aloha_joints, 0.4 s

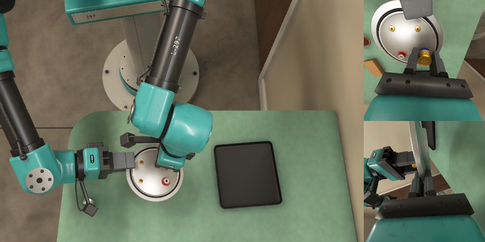R joints 0 54 68 58 71 -26, 729 -80 971, 3 96 -29, -2 -29 -96, 8. L joints -21 53 69 -4 60 92, 733 4 977, -1 -28 -96, -94 33 -9, 29. Camera 944 11 1769, -34 6 -94, 18 98 -1
[-0.359, 0.934, 1.197, -0.064, 1.046, 1.613, 0.31, 0.007, 0.935, 1.193, 1.017, 1.232, -0.452, 0.08]

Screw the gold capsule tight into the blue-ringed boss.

[-0.359, 0.936, 1.192, -0.060, 1.055, 0.757, 0.24, 0.008, 0.934, 1.196, 1.024, 1.227, -0.461, 0.00]
